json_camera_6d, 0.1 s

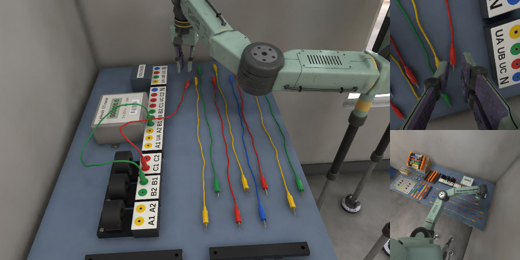R -34 -225 1025, -1 71 70, -96 -20 18, 18. Base. Camera 617, -6 -73 -68
{"arm": {"position": [-0.034, -0.225, 1.025], "rotation": [-0.267, 0.675, -0.687, -0.964, -0.196, 0.183], "gripper": 0.018}, "base": [0.000, 0.000, 0.000]}

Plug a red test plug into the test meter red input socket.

{"arm": {"position": [-0.034, -0.205, 1.043], "rotation": [-0.236, 0.714, -0.659, -0.970, -0.131, 0.206], "gripper": 0.018}, "base": [0.000, 0.000, 0.000]}
